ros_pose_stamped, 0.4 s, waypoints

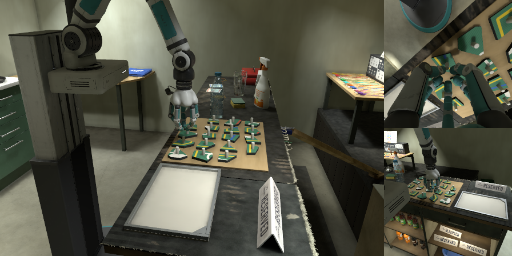R 463 -62 88, 0 0 -100, 100 -10 0, 24, tips 0 -20 147, 18 -6 147, 11 16 147, -11 16 147, -19 -6 147. Base. Camera 614 -1094 505, -11 92 -38, 99 12 0
pose: {position: {x: 0.4629, y: -0.0624, z: 0.0880}, orientation: {x: -0.741, y: -0.671, z: 0.002, w: 0.000}}
gripper: {position: 0.0236}
thumb: {thumb_x: 0.0000, thumb_y: -0.0203, thumb_z: 0.1466}
index: {index_x: 0.0184, index_y: -0.0061, index_z: 0.1467}
middle: {middle_x: 0.0115, middle_y: 0.0158, middle_z: 0.1466}
ring: {ring_x: -0.0113, ring_y: 0.0159, ring_z: 0.1467}
little: {little_x: -0.0188, little_y: -0.0061, little_z: 0.1466}
base: {forward: 0.0000, left: 0.0000, turn_left: 0.000}

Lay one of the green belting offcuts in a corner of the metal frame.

pose: {position: {x: 0.4619, y: -0.0642, z: 0.0551}, orientation: {x: -0.741, y: -0.671, z: 0.002, w: 0.000}}
gripper: {position: 0.0163}
thumb: {thumb_x: 0.0000, thumb_y: -0.0153, thumb_z: 0.1466}
index: {index_x: 0.0134, index_y: -0.0041, index_z: 0.1467}
middle: {middle_x: 0.0085, middle_y: 0.0118, middle_z: 0.1466}
ring: {ring_x: -0.0082, ring_y: 0.0119, ring_z: 0.1467}
little: {little_x: -0.0138, little_y: -0.0051, little_z: 0.1465}
